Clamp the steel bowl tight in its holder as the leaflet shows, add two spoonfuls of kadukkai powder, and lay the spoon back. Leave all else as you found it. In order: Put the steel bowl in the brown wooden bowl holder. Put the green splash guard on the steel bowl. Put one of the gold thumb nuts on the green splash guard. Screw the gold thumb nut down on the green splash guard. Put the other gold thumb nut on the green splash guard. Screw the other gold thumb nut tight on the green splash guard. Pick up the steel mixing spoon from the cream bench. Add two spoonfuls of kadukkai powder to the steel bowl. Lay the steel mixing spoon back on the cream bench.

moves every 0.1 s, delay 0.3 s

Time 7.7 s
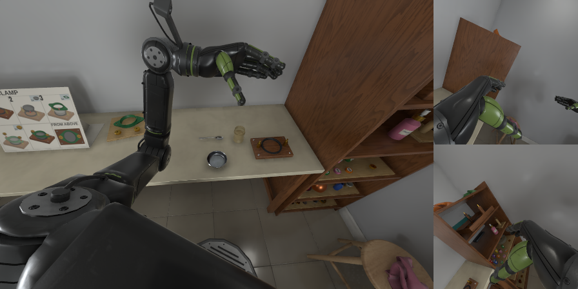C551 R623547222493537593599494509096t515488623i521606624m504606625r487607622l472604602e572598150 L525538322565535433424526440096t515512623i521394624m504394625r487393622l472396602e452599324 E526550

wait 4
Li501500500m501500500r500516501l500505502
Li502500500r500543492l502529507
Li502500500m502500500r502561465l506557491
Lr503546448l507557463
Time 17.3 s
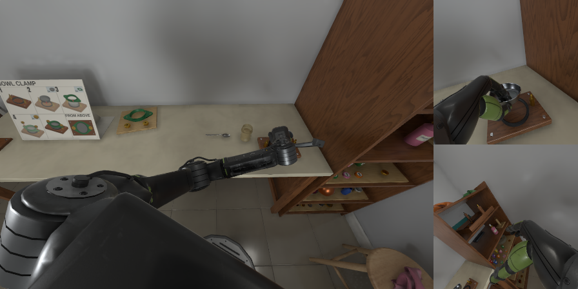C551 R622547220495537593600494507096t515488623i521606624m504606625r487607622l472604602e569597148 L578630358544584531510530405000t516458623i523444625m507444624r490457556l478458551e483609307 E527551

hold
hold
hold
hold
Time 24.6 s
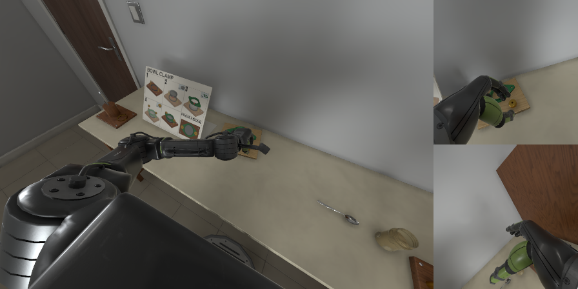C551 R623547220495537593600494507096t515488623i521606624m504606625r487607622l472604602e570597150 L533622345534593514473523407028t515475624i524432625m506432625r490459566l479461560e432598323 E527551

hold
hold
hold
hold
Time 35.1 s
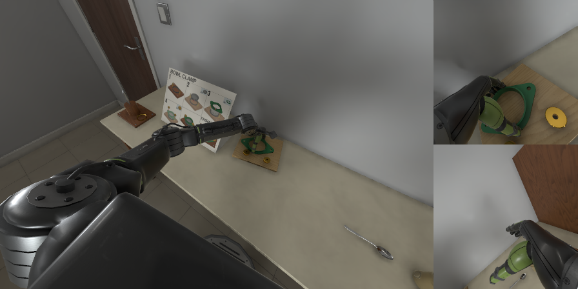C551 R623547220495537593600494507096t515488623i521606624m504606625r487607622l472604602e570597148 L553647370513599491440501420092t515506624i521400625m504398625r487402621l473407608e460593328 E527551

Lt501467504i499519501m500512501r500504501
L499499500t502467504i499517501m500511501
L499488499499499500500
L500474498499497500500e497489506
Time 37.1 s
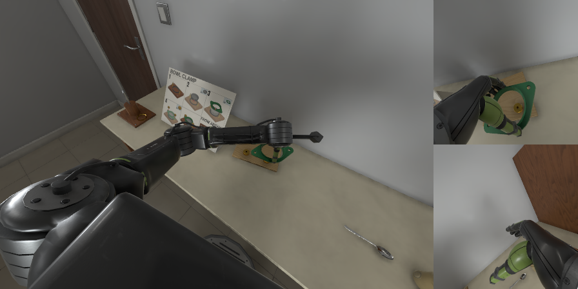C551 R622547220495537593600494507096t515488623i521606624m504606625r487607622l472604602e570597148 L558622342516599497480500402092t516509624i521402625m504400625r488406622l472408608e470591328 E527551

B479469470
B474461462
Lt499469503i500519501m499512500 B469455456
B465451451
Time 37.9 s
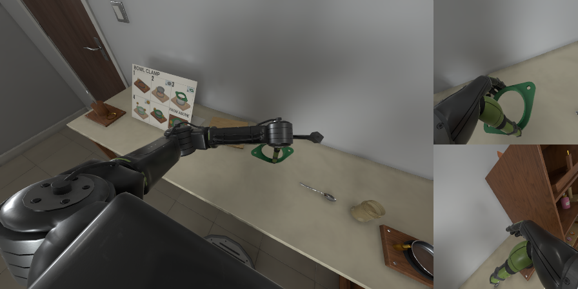C551 R622547220495537593600494507096t515488623i521606624m504606625r487607622l472604602e569597148 L558622341516599497480500402092t515509624i521403625m504400625r488406622l472408608e470591327 E527551

B464450449
B468454454
B472459459
B477466466
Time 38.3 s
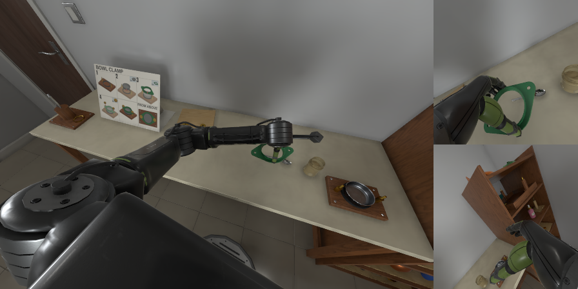C551 R622547220495537593600494507096t515488623i521606624m504606625r487607622l472604602e569597149 L558622342515599497480500402092t515509624i521403625m504400625r488406622l472408608e469591328 E527551

B482474474
B488483483
B495492492
B505495495
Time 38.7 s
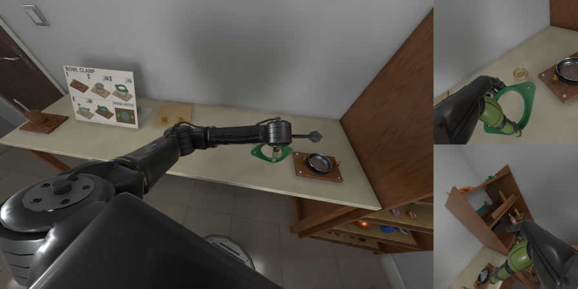C551 R622547220495536593600494507096t515488623i521606624m504606625r487607622l472604602e569597150 L557622343515599497480500402092t515509624i521403625m504400625r488406622l472408608e469591329 E527551

B517490489
B530482480
Lt501470503 B540475473
B546471469
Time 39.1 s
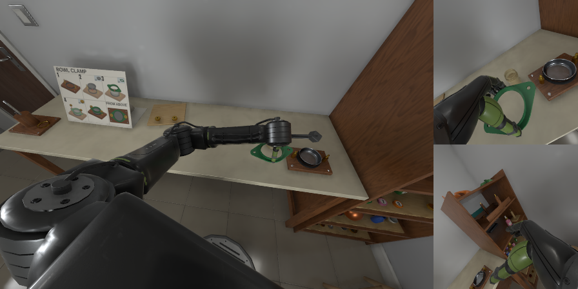C551 R622547221496537593600494507096t515488623i521606624m504606625r487607622l472604602e571597149 L558621343516599497480500402092t515509624i521403625m504400625r488406622l472408608e470591329 E527551

B547470468
B543473471
B535478476
B523486484
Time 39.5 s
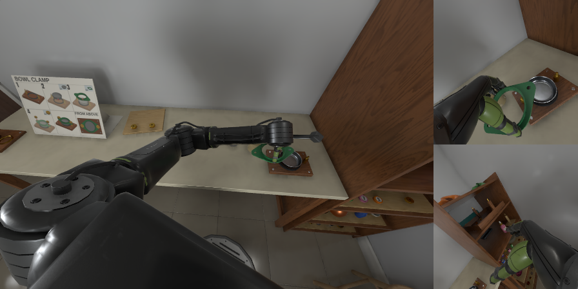C551 R623548220495537593600494507096t515488623i521606624m504606625r487607622l472604602e569597148 L558622342515599497480500402092t516509624i521403625m504400625r488406622l472408608e470591327 E527551

B510494493
hold
hold
hold
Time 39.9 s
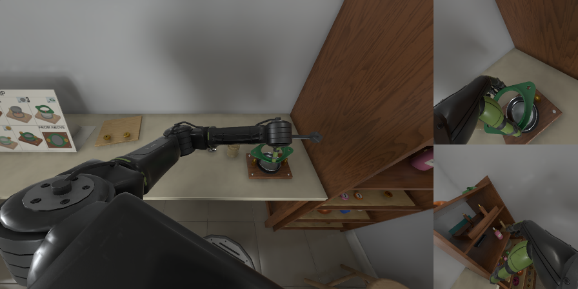C551 R621547219495537593600495507096t515488623i521606624m504606625r487607622l472604602e567597147 L557622341515599497480500402092t516509624i521403625m504400625r488406622l472408608e467591327 E527551

hold
hold
hold
hold
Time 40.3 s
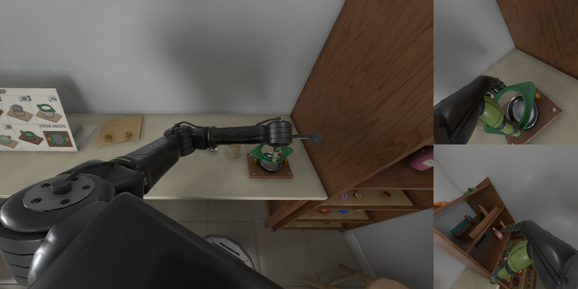C551 R623547220496537593600494507096t515488623i521606624m504606625r487607622l472604602e571597149 L558622342516599497480500402092t516509624i521403625m504400625r488406622l472408608e471591328 E527551

hold
hold
E501499
E504492
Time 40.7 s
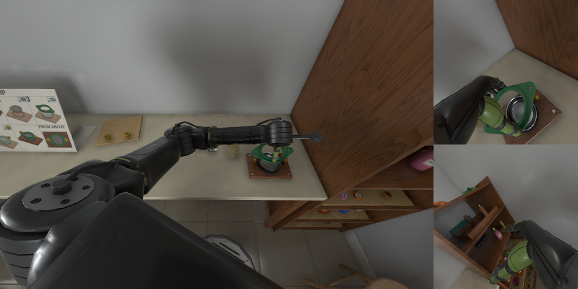C551 R622547220495537593600494507096t515488623i521606624m504606625r487607622l472604602e570597148 L558622342516599497480500402092t516509624i521403625m504400625r488406622l472408608e470591328 E527551

E507485
E508484
hold
hold
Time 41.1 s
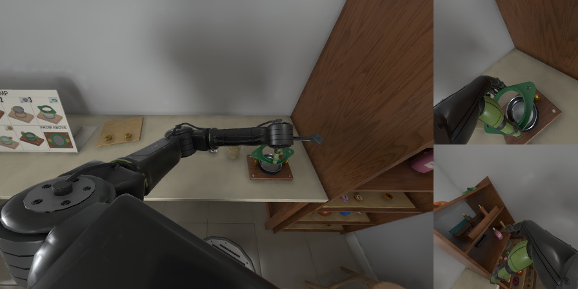C549 R622548218497537593600494506096t515488623i521606624m504606625r487607622l472604602e569598147 L560622341516599497479500402092t516509624i521403625m504400625r488406622l472408608e471591328 E528549

hold
hold
hold
hold
L500500500
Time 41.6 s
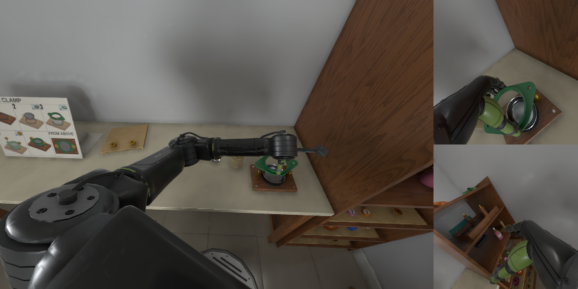C547 R622548215498537593600494504096t515488623i521606624m504606625r487607622l472604602e567599145 L562623339515599496477500403092t516509624i521403625m504400625r488406622l472408608e473592328 E529547

L502507500
L505514500t501470504i500519502m499512501r500501500
L506516500
L506514500
L503508499
L500502500
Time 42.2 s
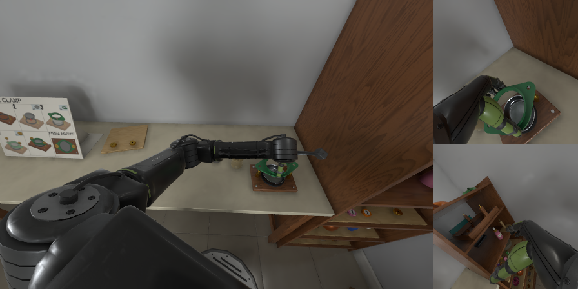C547 R622548215498537593600494504096t515488623i521606624m504606625r487607622l472604602e567599145 L564628339515599496477500403093t516509624i521403625m504400625r488406622l472408608e475594326 E529547

hold
hold
L499501499500501501500
L499502499500502502500
L499503499500502503500
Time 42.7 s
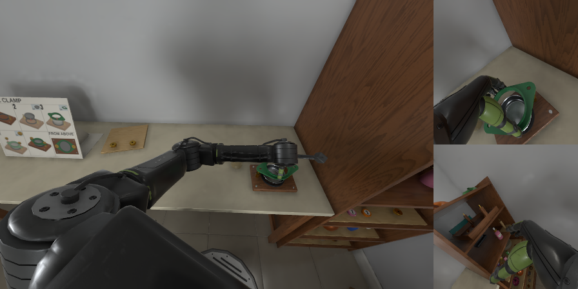C547 R622548215498537593600494504096t515488623i521606624m504606625r487607622l472604602e567599145 L565630339515599496477500403093t516510624i521403625m504401625r488406622l472408608e475595326 E529547

L499503499500502503500
L499503499500502503500
L499502499500502503500
L499502499
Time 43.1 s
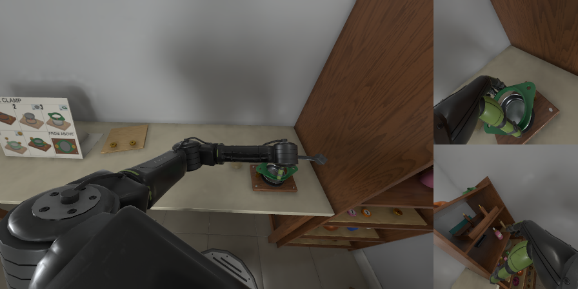C547 R622548215498537593600494504096t515488623i521606624m504606625r487607622l472604602e567599145 L565632339512599496474499403093t516510624i521403625m504401625r488406622l472408608e476595325 E529547

L499502500
L499504500
L499505500
L499506500
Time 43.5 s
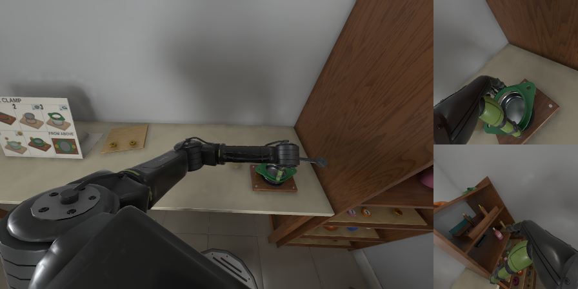C547 R622548215498537593600494504096t515488623i521606624m504606625r487607622l472604602e567599145 L565633338509600496472498404093t516510624i521403625m504401625r488406622l472408608e477595325 E529547

L499507500
L499508500
L499508500t499469504i499520501m501511500
L499506500
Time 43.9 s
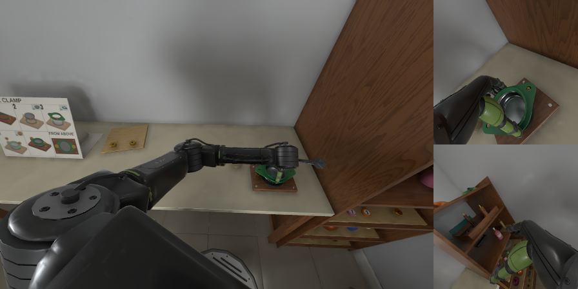C547 R622548215498537593600494504096t515488623i521606624m504606625r487607622l472604602e567599145 L565635338509600496472498404093t517510624i521403625m503401625r488406622l472408608e477596325 E529547

L499504500
L499503500t498470504
hold
hold
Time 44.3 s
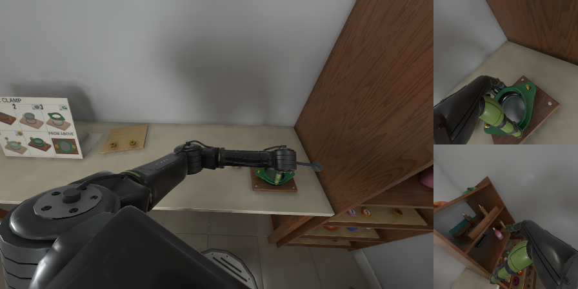C547 R622548215498537593600494504096t515488623i521606624m504606625r487607622l472604602e567599145 L565639338509600496473498404093t516510624i521404625m504401625r488406622l472408608e476597324 E529547

L499502499t499477504i500514501m501508501
L498502497t500493502i500505501m500503500
L498502496t500501500i500499500m500499500r500499500l500499500
L498500495t500503499i500498500m500497500r500497500l500497499
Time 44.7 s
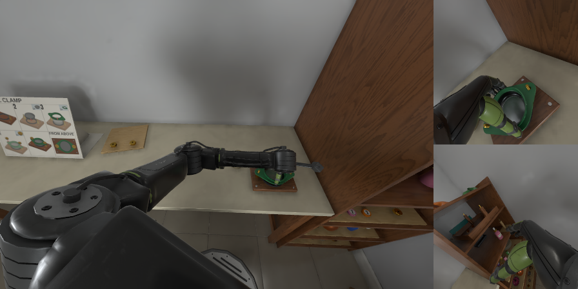C547 R622548215498537593600494504096t515488623i521606624m504606625r487607622l472604602e567599145 L565639338509600497473499404093t516510624i521403625m503401625r488406622l472408608e477597324 E529547

L498490496t500505498i500497500m500495500r500495500l500495498e500494504
L498479499t499513493i500484493m500486495r501486497l500480488
L499473503t499511494i500483492m501485494r500480494
L499476506t499506496i500489494m501491496r500485495
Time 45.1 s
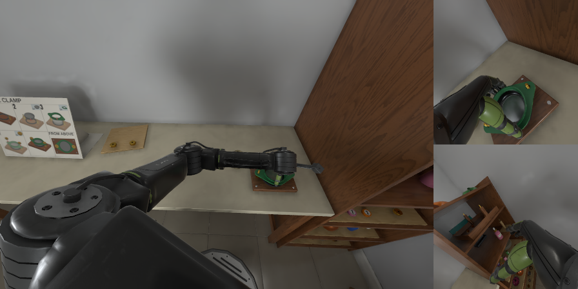C547 R622548215498537593600494504096t515488623i521606624m504606625r487607622l472604602e567599145 L564638337509600496473499404096t516513623i521398625m503397625r487402622l472405607e476597324 E529547

L499485505500500500500t500500499i500499499l500496497
L499494502m500501500
hold
hold
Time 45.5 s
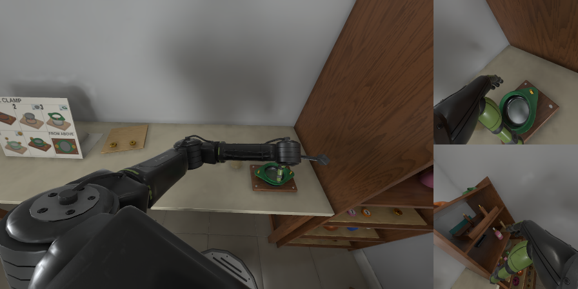C547 R622548215498537593600494504096t515488623i521606624m504606625r487607622l472604602e567599145 L564629339509600496472499404096t516522617i521384618m504384620r488384616l472388597e477593327 E529547

Lt501500500
Lt501499501i500501502m500501501r500502501
Lt500497503i501504503m501503502r500523504l500508505
Lt499494505i502508505m501506504r500560490l502536510
Lt499492504i502508504m502507504r502567465l506566492
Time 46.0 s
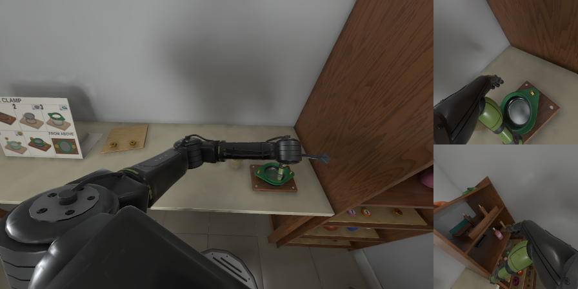C547 R622548215498537593600494504096t515488623i521606624m504606625r487607622l472604602e567599145 L564628339509600496472499404096t516521618i521385619m504385620r488384616l472388597e477593326 E529547

Lm501506504r503545450l506561462
Lm501503502r502516466l504532455
Ll501506475
Lr500501494l501500493
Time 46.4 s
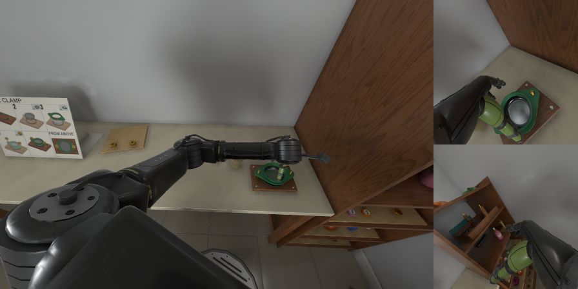C547 R622548215498537593600494504096t515488623i521606624m504606625r487607622l472604602e567599145 L564628338509600496472499404096t516513623i523393624m506392625r489457584l477455589e477593326 E529547

Lr500500498l501500498
Lr500500498
Lr500500498l500500498
L495495501500499500500t499483502i500514502m500511500l500499498
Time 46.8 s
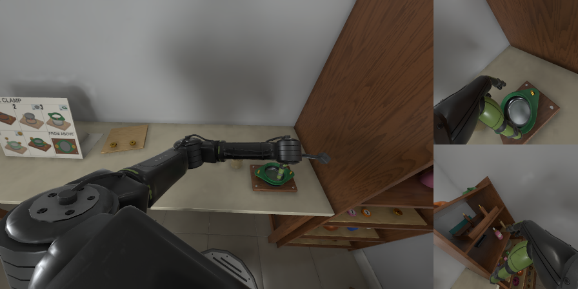C547 R622548215498537593600494504096t515488623i521606624m504606625r487607622l472604602e567599145 L564628338509600496472499404096t516512623i523394624m506393626r490460569l479462562e477593326 E529547

L486487504500496499500t499482502i500515502m500512500
L474485507500494499500t500485501i500513500m500511500
L461491511501492499500t500495500i500509500m500511500e470499509
L451497513501491499500t500495500i500503500m500511500
L448499514500490499500i500504500m500505500
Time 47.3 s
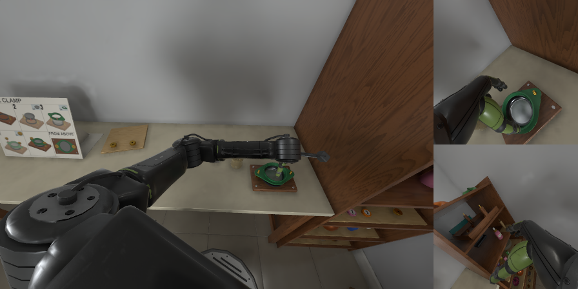C547 R622549215498537593600494504096t515488623i521606624m504606625r487607622l472604602e567599145 L560625340510599497476499403076t515497625i523408626m506404626r490460567l479461560e473592328 E529547

L448500515500490499500t500498500i500499500
L448500515500490499500t501490499i500504499m500503499r500499498l500500499
L448499515500490499500t500498500i500501500m500503500r500500499l500501500e455496499
L448499514500490499500t501487499i500507500m500509499r500500498l500500498e455492498
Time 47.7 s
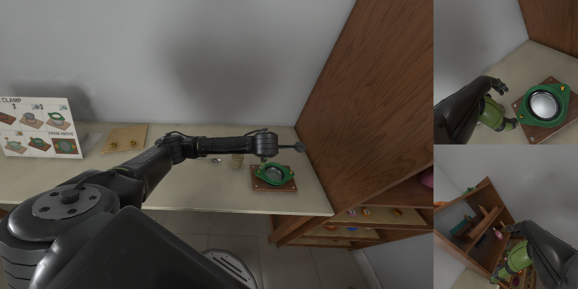C547 R622548215498537593600494504096t515488623i521606624m504606625r487607622l472604602e567599145 L541624345512599499490500401062t515491625i523414626m506414626r490460567l479461560e455593330 E529547

L448500514501490500500t500505500i501500500m500499500r500500501l500500501
L448500515501490500500i500499500
L448500515500490499500t499508500
L448499515500490499500i500499500m500499500
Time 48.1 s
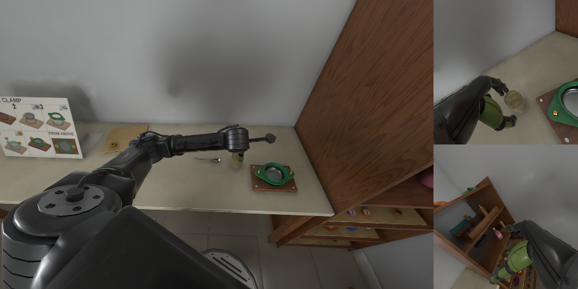C547 R622548215498537593600494504096t515488623i521606624m504606625r487607622l472604602e567599145 L521624351513599501503501400053t515485624i523417626m506418625r490460565l479461559e440592330 E529547

L449499515501490499500e457481487
L449499515501490499500
L448500514500490499500
L448500514500490499500
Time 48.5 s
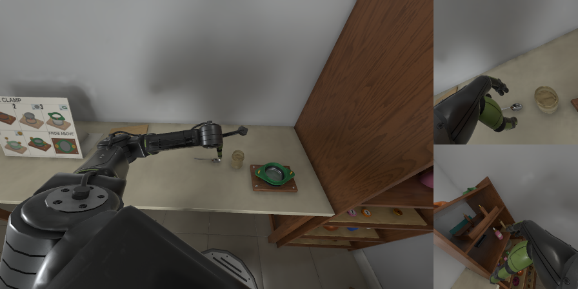C547 R622548215498537593600494504096t515488623i521606624m504606625r487607622l472604602e568599145 L497624358514599504519502402060t515490624i524416626m506415625r490460566l478461560e416586323 E529547

L449499515501490499500
L449499515501490499500
L449499515500490499500
L449499515500490499500
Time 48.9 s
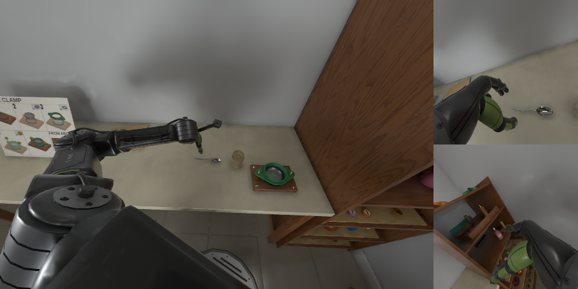C547 R622548215498537593600494504096t515488623i521606624m504606625r487607622l472604602e568599145 L475624365515599507534502406060t515491624i524416626m506415625r490460566l478461560e400575315 E529547

L449499515501490500500
L449499515501490500500
L449499514500490499500
L449499514500490499500
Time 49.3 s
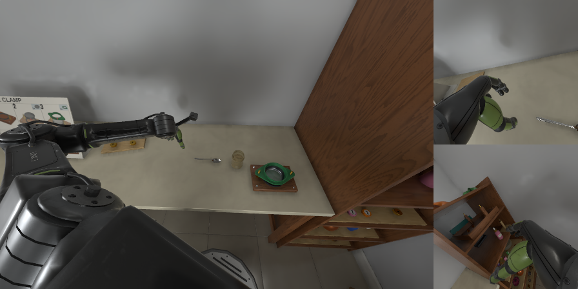C547 R622548215498537593600494504096t515488623i521606624m504606625r487607622l472604602e568599145 L453624371516598510548502412060t515491624i524416626m506415625r490460566l478461560e390561307 E529547

L449499515501490499500
L450499515501490499500
L450499514501490499500
L450500514501490499500
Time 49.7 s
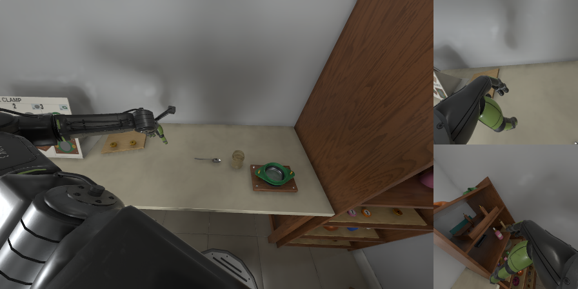C547 R622548215499537593600494504096t515488623i521606624m504606625r487607622l472604602e568599145 L431624378515598513560501420060t515491624i524416626m506415625r490460566l478461560e386549301 E529547

L449500515500490500500
L450500515500490500500
L453505514501490499500
L458517512501489499500
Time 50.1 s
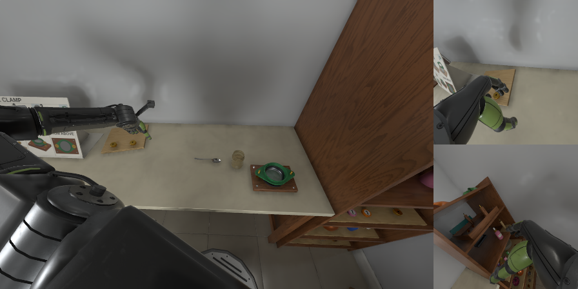C547 R622548215499537593600494504096t515488623i521606624m504606625r487607622l472604602e568599145 L411624383515597516570501429060t515491624i524416626m506415625r490460566l478461560e385544299 E529547

L468526509501490500500
L479526506501493500500
L488518504500496500500
L496508502500498500500
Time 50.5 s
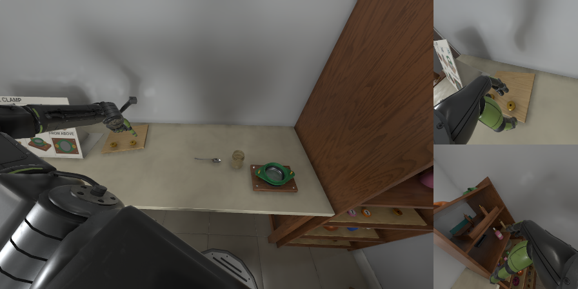C547 R622548215498537593600494504096t515488623i521606624m504606625r487607622l472604602e568599145 L389629390514597519582500442060t515491624i524416626m506415625r490460566l478461560e386548301 E529547

hold
hold
hold
hold
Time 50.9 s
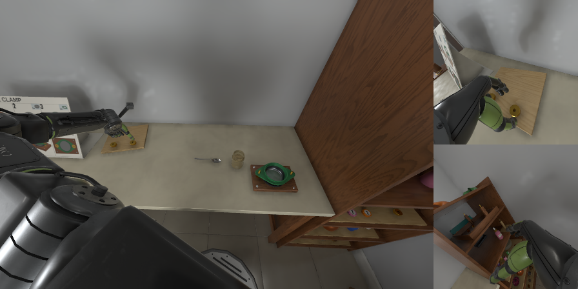C547 R622548215499537593600494504096t515488623i521606624m504606625r487607622l472604602e568599145 L384636391514597520584499447060t515491624i524416626m506415625r490460566l478461560e386552302 E529547

L502499500
L503499501
L503499501
hold
hold
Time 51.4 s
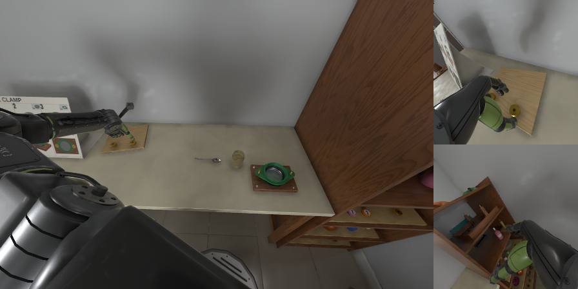C547 R622548215499537593600494504096t515488623i521606624m504606625r487607622l472604602e568599145 L384636391513597521585500447060t515491624i524416626m506415625r490460566l478461560e386552302 E529547

L502500500t500498500i500501500m500501500
L502508500t500494500i500505500m500505500
L503516500500500501500
L502520500t500495500i500505500m500505500
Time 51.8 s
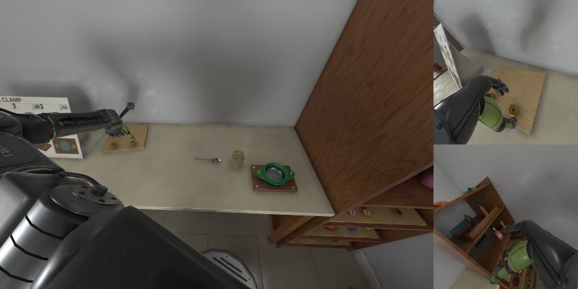C547 R622548215499537593600494504096t515488623i521606624m504606625r487607622l472604602e568599145 L385636391513597521585500447059t515490624i524416626m506416625r490460566l478461560e386552302 E529547

L502519500t500496500i500505500m500505500
L501517500t500498500i500502500m500501500l501500499
L501514500t501488498i499506499m500505499r500500498l501500498
L501507500t500496500i500503500m500502500r500500499l500500499
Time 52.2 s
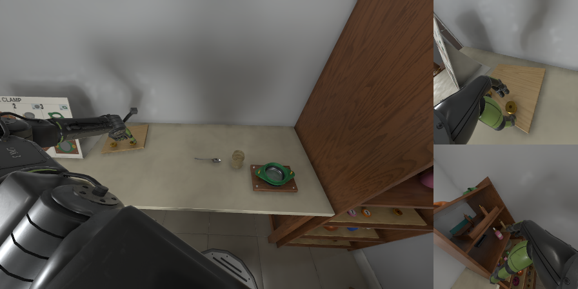C547 R622548215499537593600494504096t515488623i521606624m504606625r487607622l472604602e568599145 L385644391513597521585500447046t515484624i524422626m506422625r490460566l478461560e387557304 E529547

L501502499t501488498i499507499m500507499r500500498l500500498
Lt499505501i500498500m500499501r500500501l500500501
L501499500
Lt499508501
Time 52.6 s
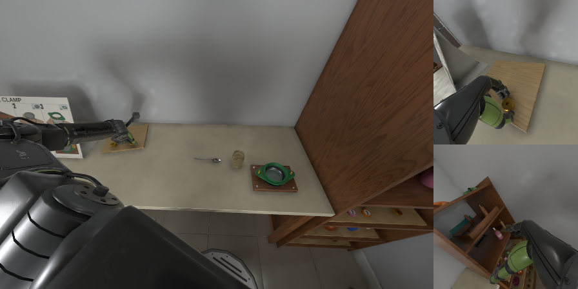C547 R622548215499537593600494504096t515488623i521606624m504606625r487607622l472604602e568599145 L385648391513597521585500447033t516476624i523428625m506426625r490460565l479461558e388559305 E529547

Lt500495500i501506500m500506500
Lt500488500i500511500m500512500
Lt500488500i500511500m500513500
Lt500500499i500499500m500500499
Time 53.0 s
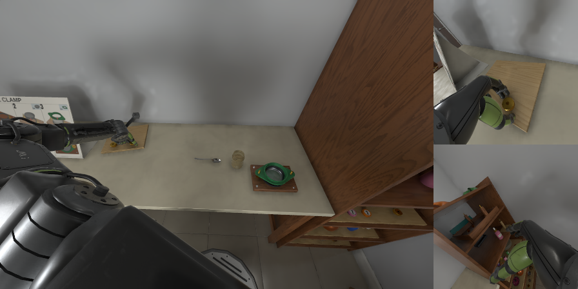C547 R622548215499537593600494504096t515488623i521606624m504606625r487607622l472604602e568599145 L385648391513597521585500447038t515480624i524427625m506426626r490460566l479461560e388559305 E529547

Lt501492497i499501499m500502497r500500498l500500499
Lt502483495i499505498m500505496r500500497l501500497
Lt502481495i499508498m500508497r500500497
Lm500509497r500500497l501499497
